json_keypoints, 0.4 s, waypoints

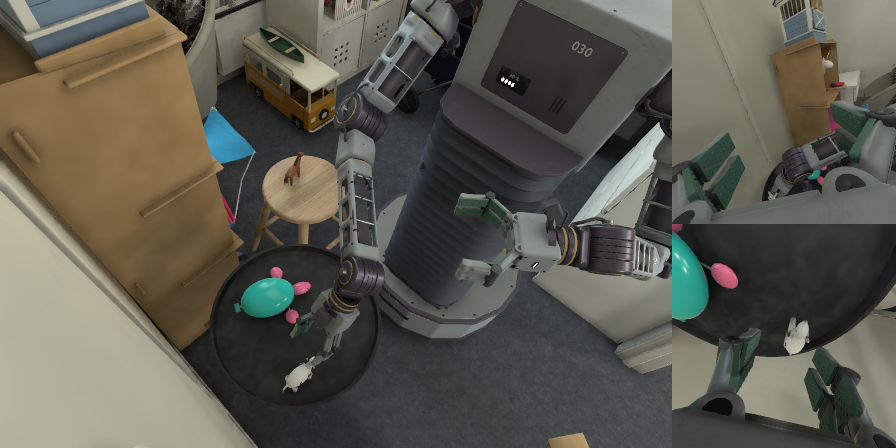R 691 -32 607, 53 -5 -84, 13 99 3, 69. L 483 85 989, 58 -81 -11, -81 -58 3, 112. Camera 901 147 1527, -44 -33 -83, -69 72 8
{"right": {"points": [627.1, -26.9, 708.1, 685.3, -76.2, 605.5, 697.2, 11.5, 608.2]}, "left": {"points": [413.2, 182.5, 1002.6, 429.0, 46.9, 991.6, 536.1, 123.9, 987.3]}}

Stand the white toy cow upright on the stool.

{"right": {"points": [641.8, -6.4, 708.7, 702.4, -56.1, 607.6, 709.4, 32.2, 607.2]}, "left": {"points": [413.2, 181.7, 1002.8, 428.8, 46.1, 991.8, 536.0, 123.1, 987.6]}}
